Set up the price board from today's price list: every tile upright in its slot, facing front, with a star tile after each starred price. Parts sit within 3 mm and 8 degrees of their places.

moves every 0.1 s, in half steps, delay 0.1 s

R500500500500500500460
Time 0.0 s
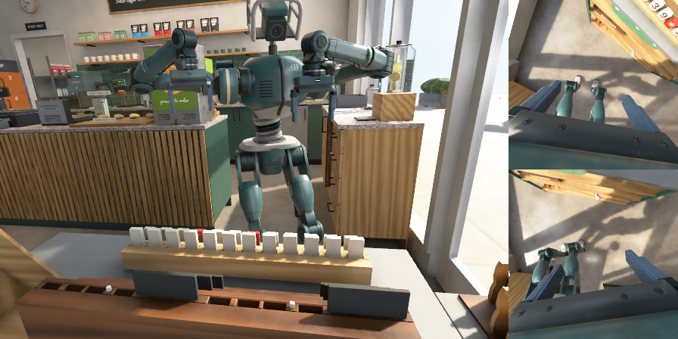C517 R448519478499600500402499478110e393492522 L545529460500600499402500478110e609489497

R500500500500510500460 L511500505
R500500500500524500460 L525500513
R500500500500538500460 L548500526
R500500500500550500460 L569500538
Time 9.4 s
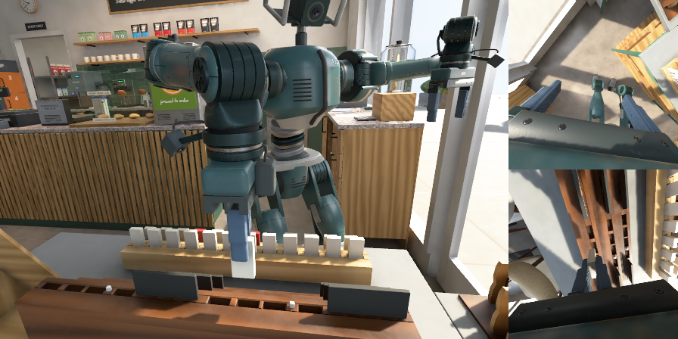C517 R494551323500600500517500599011e459489389 L630529434501600499409500459110e671492495

R503536502
R500550503
R500552503498500499500
R499544502
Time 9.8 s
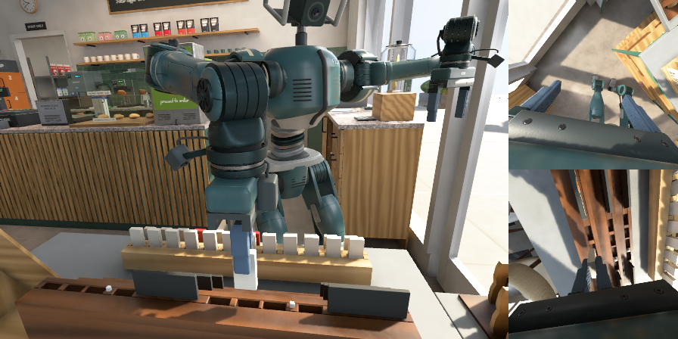C517 R495557323500600500517500599011e459492389 L630529434501600499409500459110e671492495

R500532500
R500524500
R500522500
R500514500
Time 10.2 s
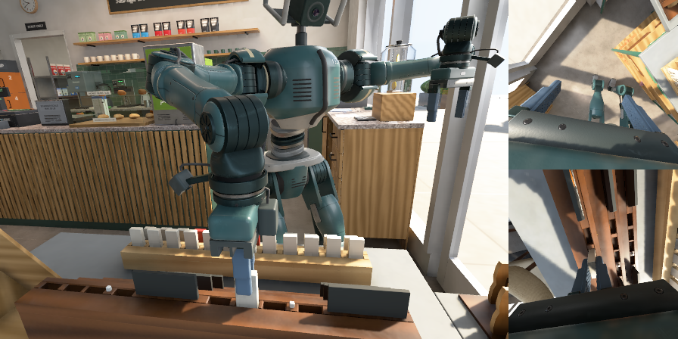C517 R495565323500600499517501599011e459495389 L630529434501600499409500459110e671492495

hold
R500500500
hold
R500500500501500498515
hold
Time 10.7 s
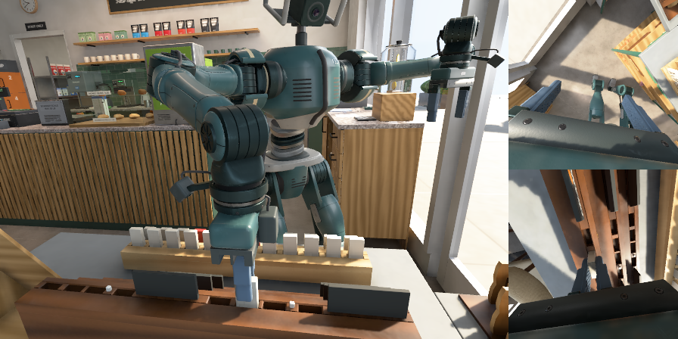C517 R495567323501600499517500599011e459496388 L630529434501600499409500459110e671492495

hold
R500500500
R500496500
R500476500
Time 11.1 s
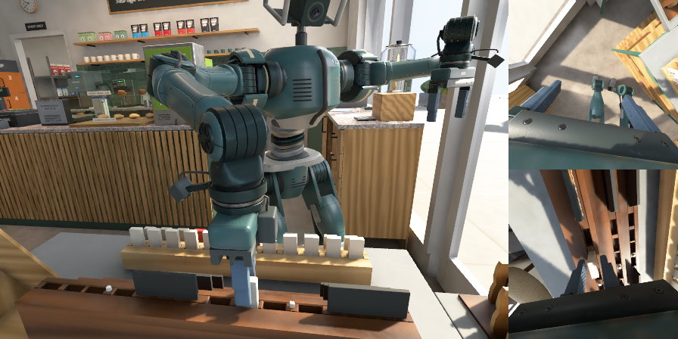C517 R495567323501600500517500599026e459496388 L630529434501600499409500459110e671492495

R498452506
R491436528499500502500
R479436554
R470462579
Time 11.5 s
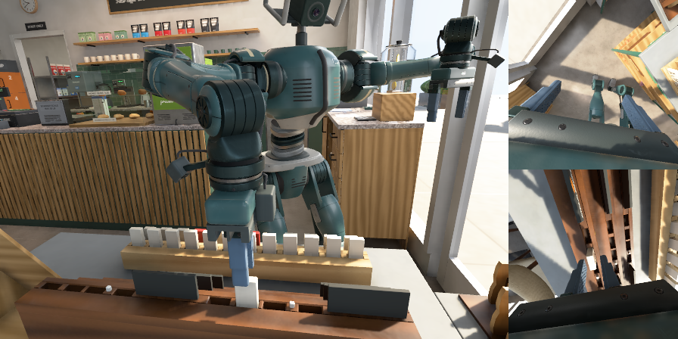C517 R494558326501600499517501599026e455492390 L630529434501600499409500459110e671492495

R464494597
R462520603
R463532601
R463538599
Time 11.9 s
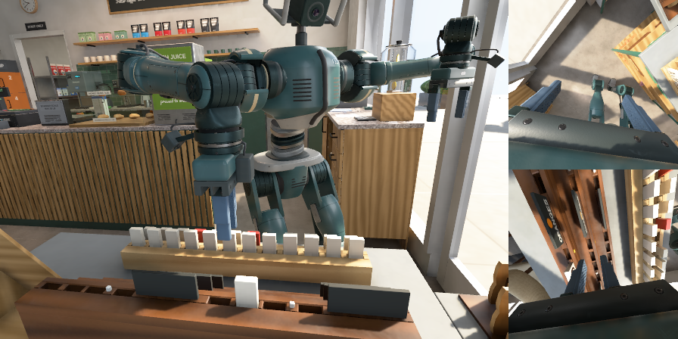C517 R486555344500600499517501599026e438492402 L630529434501600499409500459110e671492495

R463542599
R464544597
R465544595
R466546594
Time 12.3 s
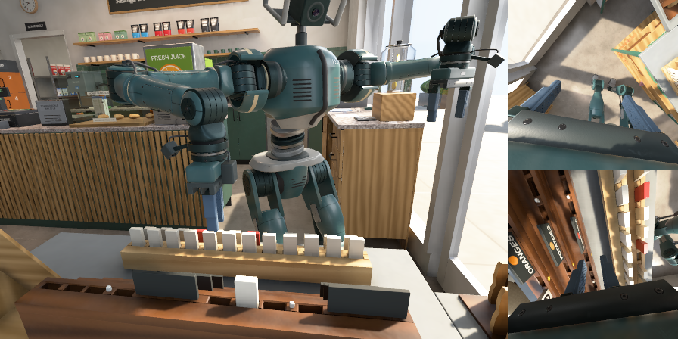C517 R477565367500600499517501599026e422499422 L630529434501600499409500459110e671492495

R468546588502498501500
R474540565
R484534540e488512535
R493520520
